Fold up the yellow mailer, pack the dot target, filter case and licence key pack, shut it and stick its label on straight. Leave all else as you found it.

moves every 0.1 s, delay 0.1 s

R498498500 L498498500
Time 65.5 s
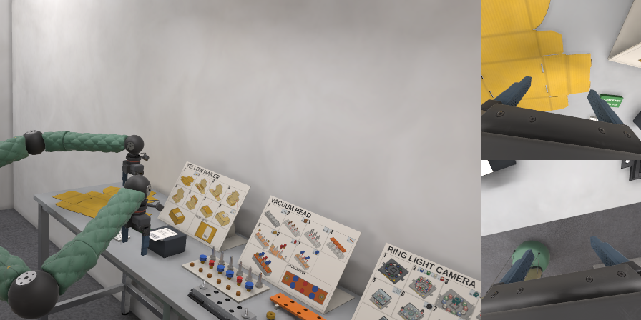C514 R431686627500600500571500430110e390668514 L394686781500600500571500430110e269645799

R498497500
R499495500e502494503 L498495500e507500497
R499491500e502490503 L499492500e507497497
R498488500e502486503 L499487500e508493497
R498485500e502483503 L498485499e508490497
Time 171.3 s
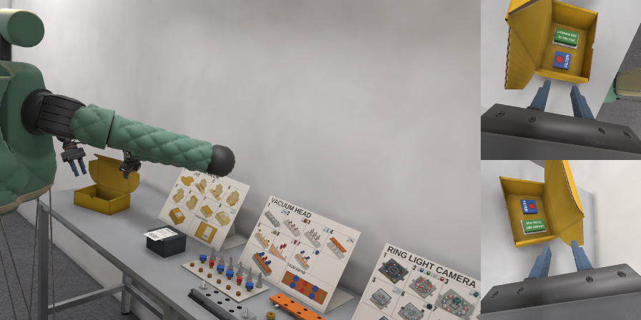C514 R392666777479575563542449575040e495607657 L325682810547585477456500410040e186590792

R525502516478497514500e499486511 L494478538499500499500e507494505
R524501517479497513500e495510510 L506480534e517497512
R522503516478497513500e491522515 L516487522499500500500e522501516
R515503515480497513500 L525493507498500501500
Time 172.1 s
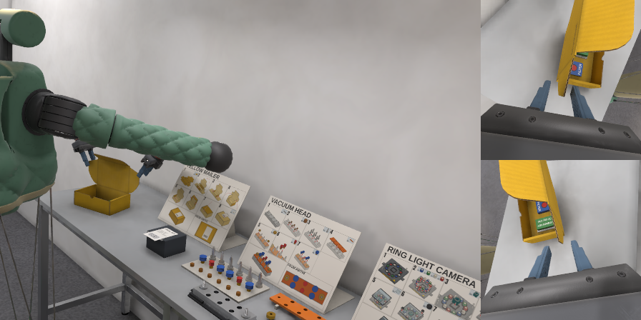C514 R402671790449584521544505590040e492607668 L334675823547584472456495410040e194588797

R482509505
hold
hold
hold
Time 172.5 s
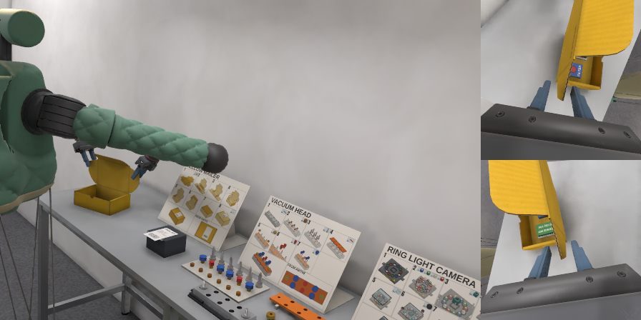C514 R396674793449584520544505590040e489610674 L335675823547584472456495410040e195588798

L501499498
hold
hold
L499499499
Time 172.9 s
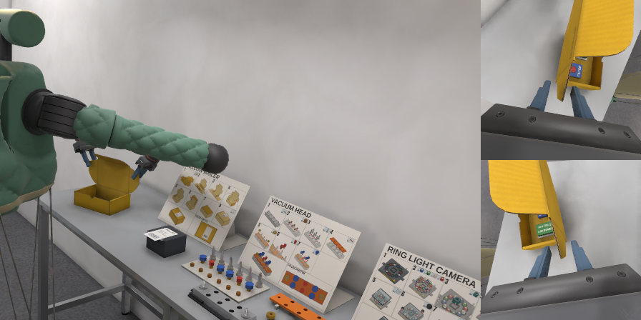C514 R396675793449584520544505590040e489610674 L335675823547584472456495410040e195588797

hold
hold
hold
R500500498504500499474 L500499497503499499474
R500500498507499497460 L500498496506499497460e500499500
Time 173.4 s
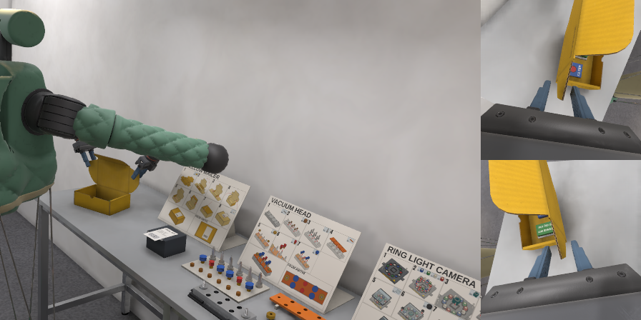C514 R396674793449584520544505590040e489610674 L334675823547584472456495410040e195588797

L500498496505499498500
R500498499502500499500
L500499498501500500500
R500499499501502500500 L500499498500498500500
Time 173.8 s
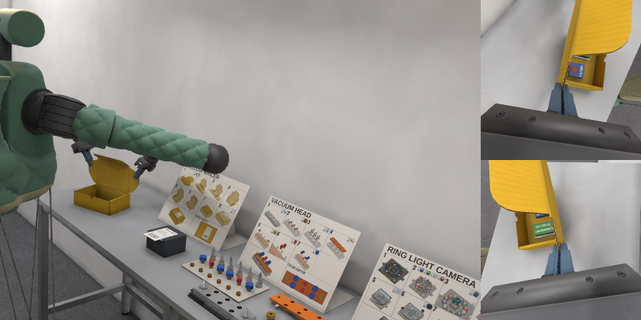C514 R395675792452584525543498590002e489610673 L334675822550584478457501410002e193587796

R498499495501513500500 L500499494500487500500
R495499492500525500500e503500494 L500499490500475500500
R493499490501530501500e502502494 L499499487500470499500
R492499490501530501500 L499499487500470500500e496502497
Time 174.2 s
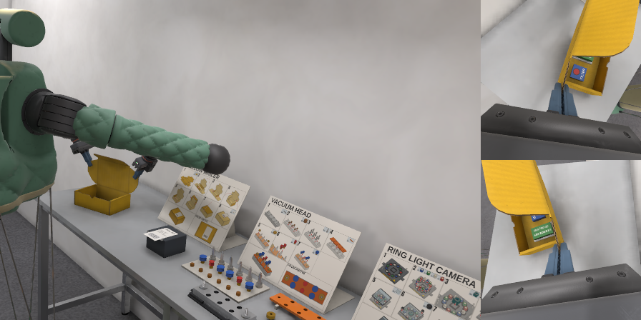C514 R395675792457584533559498581002e490609670 L334675821553584487474502404002e189586795

R492499492500529501500 L502500488499471500500e496518496
R492500494500530501500 L503501489499470500500e497531495
R491500496500530501500 L504501489499470500500
R489500495500531500500 L504500488500469500500
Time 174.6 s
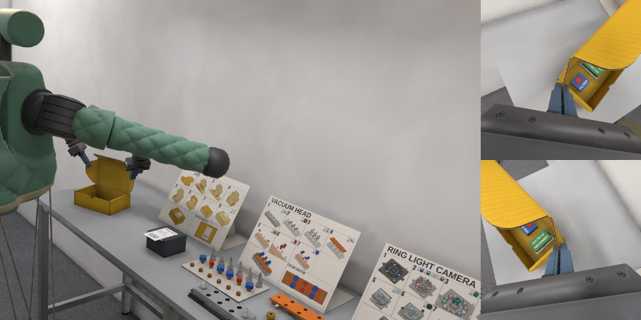C514 R392675788474583549587498549002e490613668 L334674816554583510516502401002e184590791

R489499496501531500500 L506500489500468499500
R489500497501532501500 L507500489500468499500
R489500498501532501500 L508500489500469499500
R489501498502531500500 L508501489501469498500e530523513
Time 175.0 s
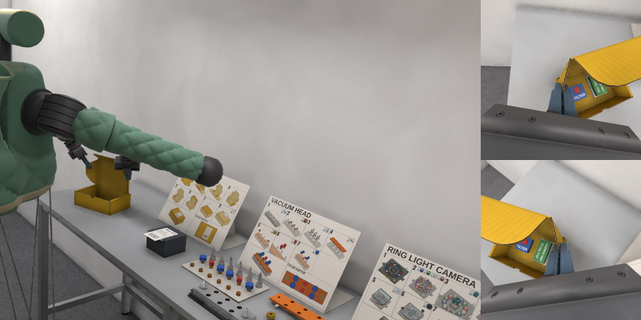C514 R387675787498583556600499505002e484624674 L335675812545583534559501419002e188600792

R488501498504532500500e471528528 L509502489502468497500
R487502497506531500500e469528527 L508503489504469496500
R489505493511523497500e475527517 L504506487509477493500
R491510488518511494500e486524500 L499510484516489491500
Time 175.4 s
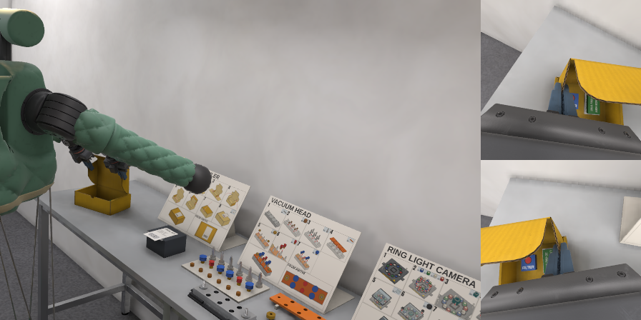C514 R383675787524580555592500460002e473636685 L338675808528580554589500454002e200610796

R492513483522504491500e493521491 L495513482521496490500
R493515482523501490500e494519489 L494515482523499490500
R494516485523500490500e493520489 L495517485523500490500
R495517487523500490500e492520490 L495517486523500490500
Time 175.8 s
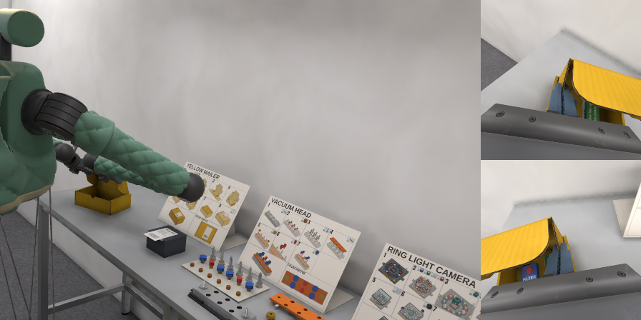C514 R379680782539557572587503451002e468645683 L336680802532557576593498463002e200622792

R496517488522500490500e491518493 L496518488522500490500
R496516490521500491500e490517495 L496517489520500491514
R497512492515500493500e492513497 L497513491515500493500
R499505495507500497500 L499506494
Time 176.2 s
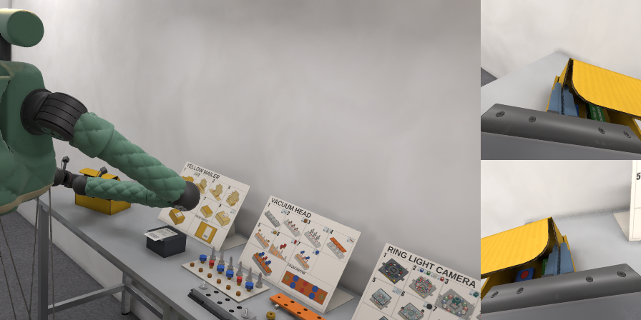C514 R377687778545526586588505452002e465653680 L334687798538526589592496462002e200634787

hold
R500499498
L497497491
L492494479
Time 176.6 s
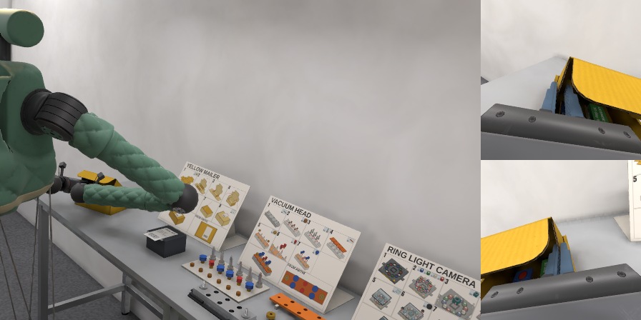C514 R377689777546519587588505453002e464654679 L334689797539519590592495462016e201637786

L483491477496501500500
L473488487490503500500e467475493
L463486502484504500500e451455490
L460485512479505500540e443443485
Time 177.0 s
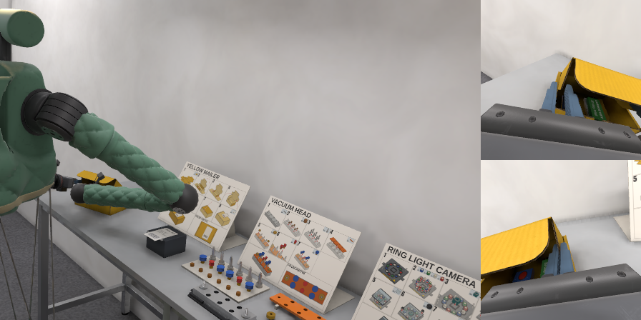C514 R376689777546519587588505453002e464654680 L327686791540526588591493460016e192633783

L468485516474507500540e447439484
L486486517471509500540e463445490
L502488515472509500540e481457498
R502499499501500500500 L510487514472509500533e492462504
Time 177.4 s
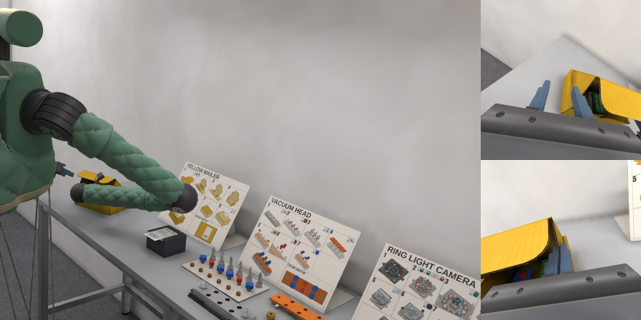C514 R376689777546520587588505453002e464654679 L315681797547554570588479456052e172610778

L512488512474509500500e500467508
L512487512475509500500
L511488510477508501500
L512489509478508501500
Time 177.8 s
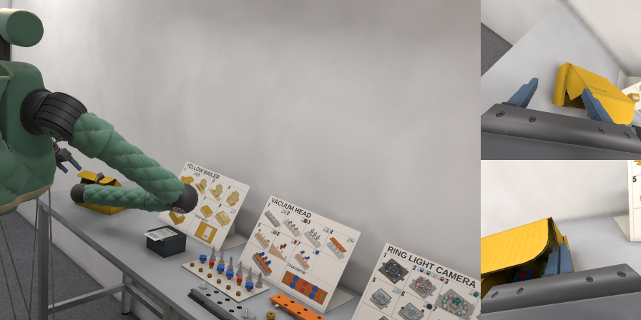C514 R377689777546519587588504453002e464654679 L319677803553575539583464457085e170597779

L513491507479508500500
L515492508479508500500
L524501504480508500500
L537512499481509500500e545504533
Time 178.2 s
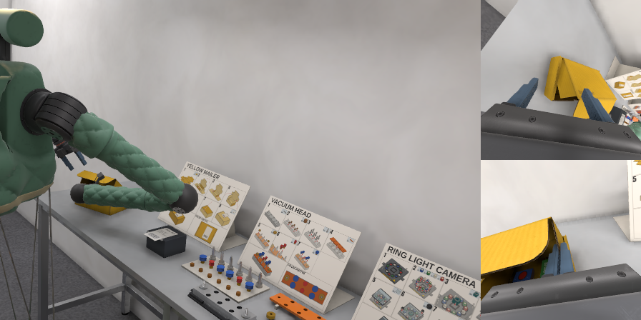C514 R376689777546519587588505453002e464654679 L324673807555583509579452461085e175589785

L548521496482509499500e556515536
L552525496483509499500e559524533
L537518495488507499500e544522522
L517507496
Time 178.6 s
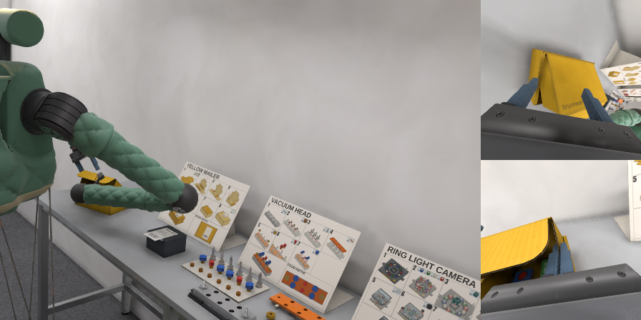C514 R376689777546519587588505453002e464654679 L342681806554582480574442465085e194593797

hold
L498498497
hold
hold
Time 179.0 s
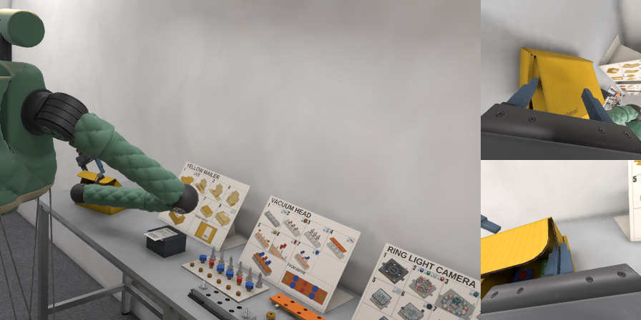C514 R376689777546519587588505453002e464654679 L346683805554580474572440465085e199595799

hold
R502499500 L502499500
hold
hold
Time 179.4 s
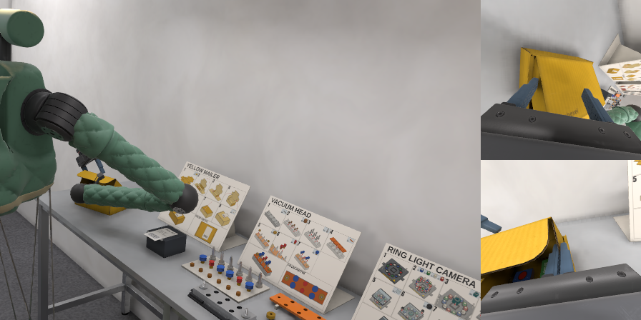C514 R377689777546519587588505453002e464654679 L346683806554580474572440465085e199595799

hold
L500504498
L500510499
L501513499500501501500
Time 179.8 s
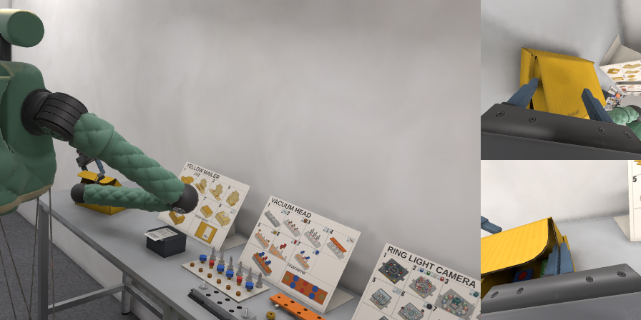C514 R377689777546519587588505453002e464654679 L346685806554580474572440465085e199596799

L501512500
L501512500
R501499498501500500514 L500512500
L500509499
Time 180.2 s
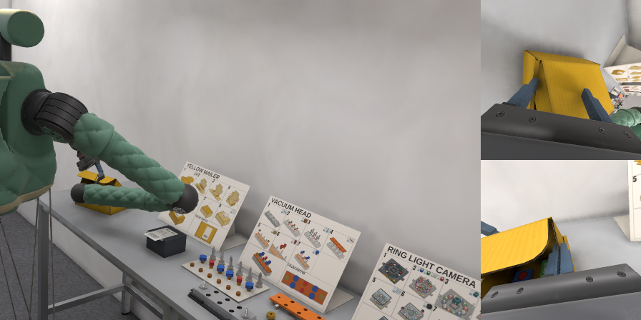C514 R377689777546519587588505453002e464654679 L346690806553581474573441465084e201599799

hold
R500499499
R499499498
R494496487500501501500
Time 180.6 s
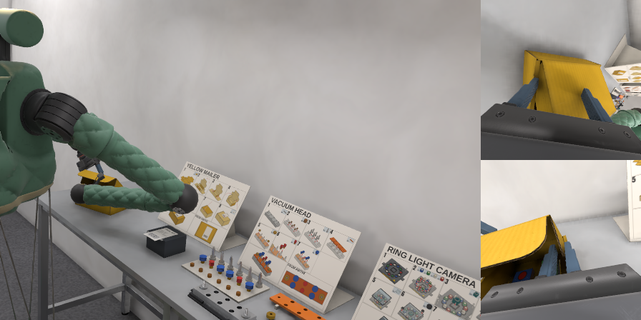C514 R377689777546519587588505453016e464654679 L346690806553581474573441465083e202599799

R492492474499501502500e500503495 L500507499
R506488469494499507500e517491481 L500507499500501499500
R526485472489496512484e537474466
R537483476485494516500e547462456
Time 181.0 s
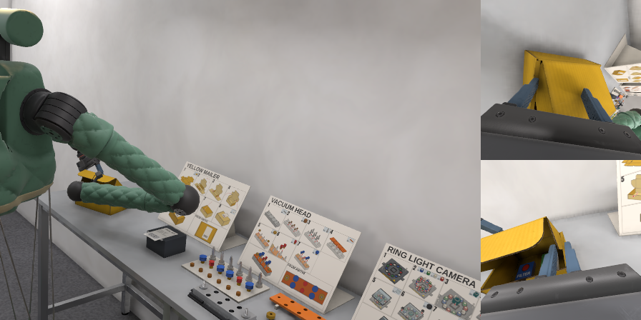C514 R377686767544527586588508453016e466654675 L346690806553581474573441465083e202599799

R535480479483493519500e547454456
R517476485480492522500e537454469 L501508498502500502500
R496473491478492523500e525458489 L501510498503500505500
R483469495476491524500e518460502 L501510498503501506500
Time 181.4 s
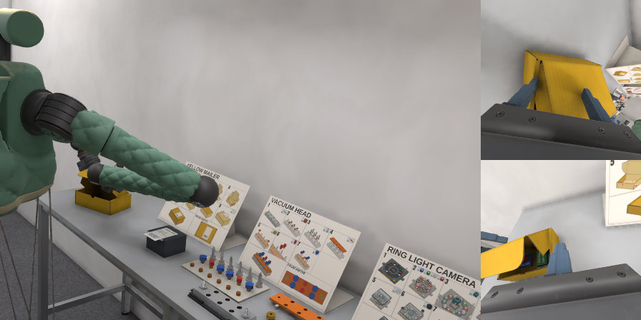C514 R387678759523557579588523458000e483638658 L346690806550583475575444464084e202599800

R476471498476491523500e512465510 L501510498503501506500
R467480502480492519500e502479522 L501511498504501506500
R457489508484492516500e491493534 L501511498504501506500
R446501513487493512500e479508547 L501511498503501506500
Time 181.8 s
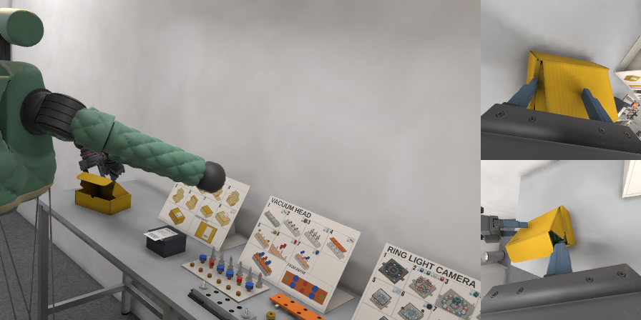C514 R376668759493580559583537459000e488625662 L347691806541589480580454462084e207595802

R438507518488494510500e470515555 L501511498503502506500
R432510520489493510500e462519557
R437512519490494509500e463519549 L500508498501501500500
R458521517493496506500e472518530
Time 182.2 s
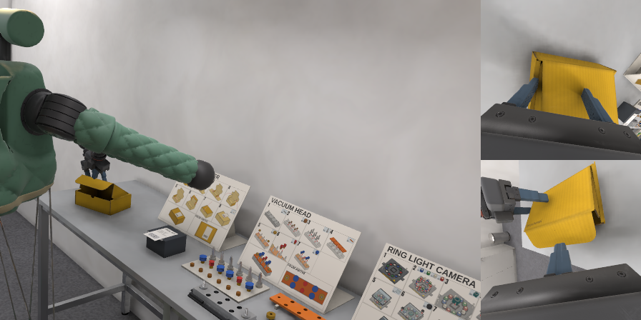C514 R351672768475586544581544460000e477630683 L347693806534592482583462460084e213592805

R479529515496497504500e482517513
R496529512e492513501 L501507498
R503521509
R506516510
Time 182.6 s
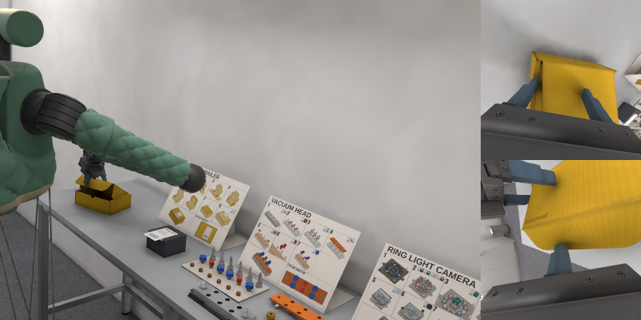C514 R343683774469587538580545461000e469637691 L347693806534592483583462460084e213592805

R507515512
R507513513
R507512513 L500507498500501500500
R504512506 L501509498502501504500
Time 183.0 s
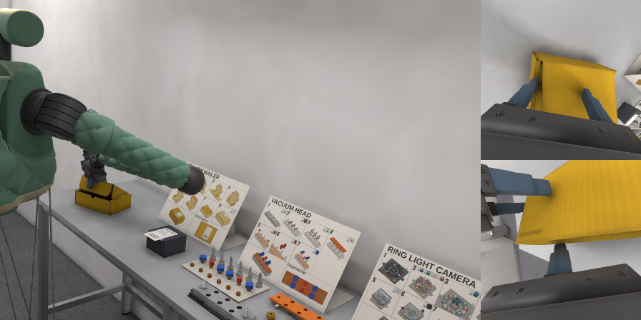C514 R345689779469587538580546461000e468639691 L347693806534593483583462460084e213592805

R501512499 L502511498504501509500e524498509
R499511494 L502512498505500510500e528496510
R499507492 L502511498504500508500e524498508
R501496486503502498500 L501510498502501504500
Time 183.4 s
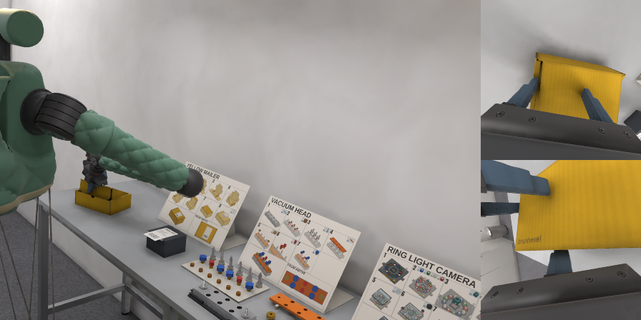C514 R345694779469587538580545461000e467641690 L348694806523597489587475458084e219589807

R503485480506504495500e505498494 L500508498501501501500
R504479477507504494500e506496494 L500509498501501502500
R504479478507504494500e505497495 L500509498502500504500
R503487485 L501510498503500505500
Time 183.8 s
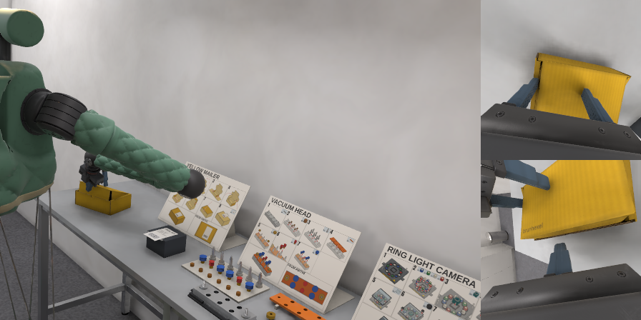C514 R346688771477586546581543460000e469641687 L348695805517598491588480457085e223588808

R502495493 L501510498503500505500
L501511498503500505500
L501510498502500505500
L500511498502501505500
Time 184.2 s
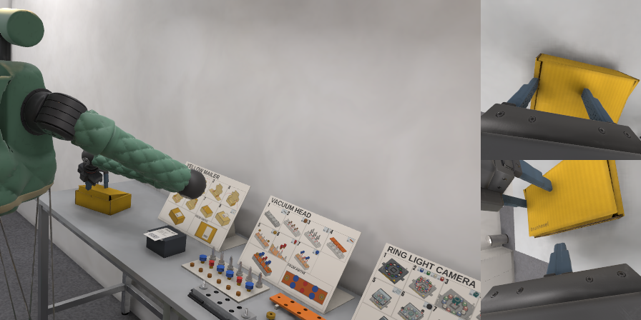C514 R347686769479585548581542460000e470641686 L348696805509600496589490456085e229586810

L500511498502501505500
L500511498503500505500
L500510498502500504500
L500509498
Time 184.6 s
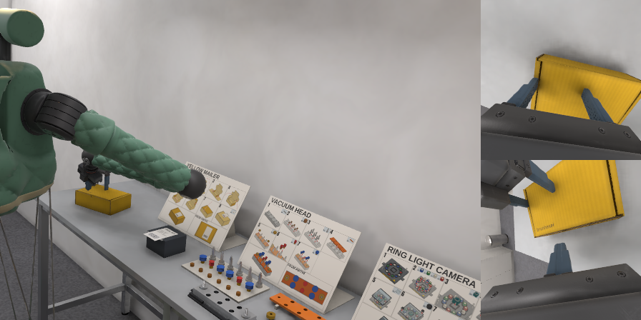C514 R347686769479585548581542460000e470641686 L348697805500600500590500456085e235585811

hold
L500508498500500499500
hold
hold
R500499499
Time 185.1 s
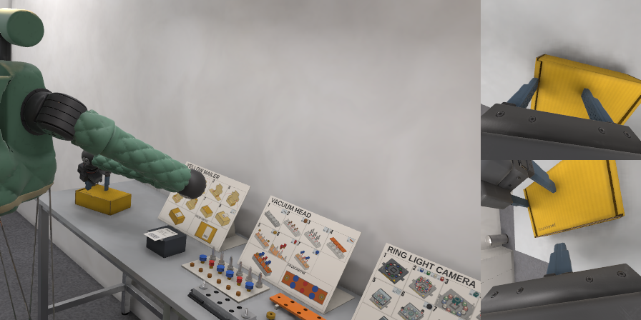C514 R347686769479585548581542460000e470641686 L348697805499600501590502456085e237585811

hold
R499499499
hold
hold
R500499499
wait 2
R517497493500490493528 L499488498e498495500
R534495487500480486500 L495469497499500498460e487487498
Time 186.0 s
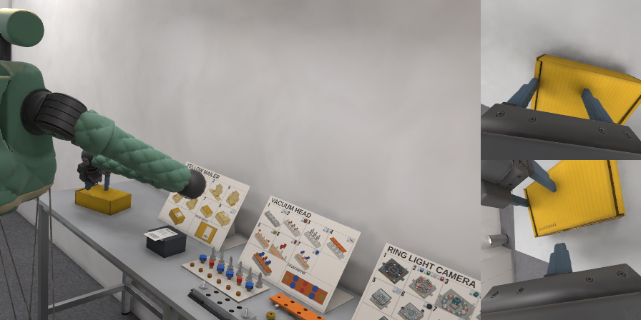C514 R346686769479585548581542460000e469641686 L348697805499600501590502456085e237585811

R544493484500476482500 L482456493497500493460e463482492
R544493482499475481500 L465454488495500489460
R541493482499475482500 L454457486495500487475
R542493484499475482500e523457486 L453458488494500487500
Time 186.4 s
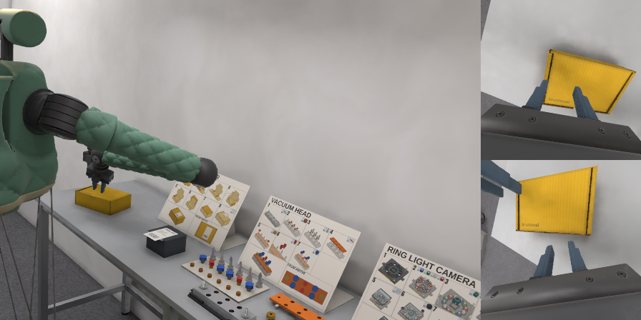C514 R362685763485590542597522488028e480625682 L341683804507600497590493456045e221578808

R543495485499475481500e520460486 L469474492496500492500
R543495486499475482500e517463485 L490491497
R547496486499475482500e516465482
R547495486499476482500e515468481
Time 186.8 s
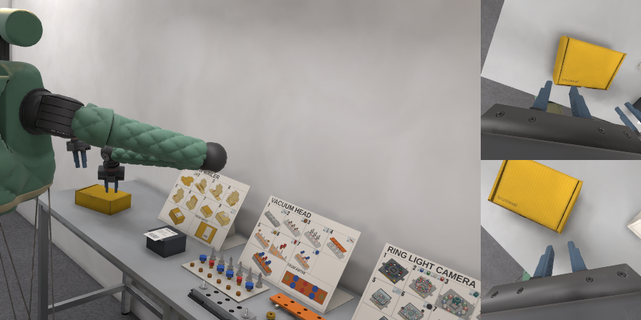C514 R379682756495593537597495524028e489608674 L328672801519598491588479457035e199576800

R544494485499475482500e513471480
R542492485499475482500e512471479
R541492485499476481500e512474477
R541493486499476481500e510476477
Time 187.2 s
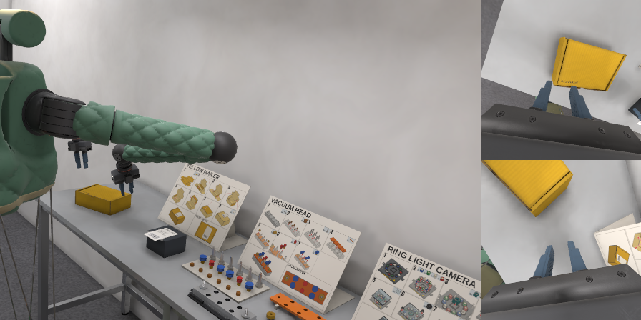C514 R398680750506593535578474556028e495595664 L329672801518598491588480457035e199576800

R543493486499475482500e509476473
R541494488499477483500
R527496492499486489500
hold
